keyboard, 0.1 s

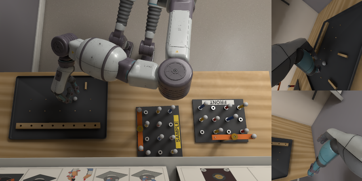R -646 837 319, 0 100 0, -47 0 -88, 119, tips 21 -14 152, 30 130 154, 6 130 155. L -279 1086 277, 31 90 -30, 53 10 84, 15, tips 21 -33 153, 23 -83 155, 9 -54 93. Camera 1154, 0 96 27, 100 0 0

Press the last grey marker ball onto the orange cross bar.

L> f8 x1
